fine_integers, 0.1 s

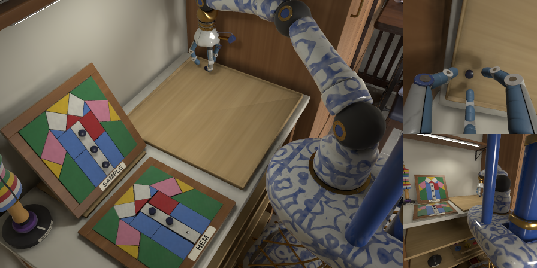R 670 -164 37, 0 0 -100, 7 100 0, 51, tips 0 -34 147, 29 17 147, -29 17 147. Base. Camera -59 680 845, 46 -51 -73, -75 -66 -1
66952,-16364,3728,1153,31362,-26,5134,0,-3360,14691,2910,1698,14675,-2899,1721,14693,0,0,0

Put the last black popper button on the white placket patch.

67025,-16440,2789,1293,31357,-23,3314,0,-2231,14691,1994,1188,14674,-1934,1112,14693,-3,6,2
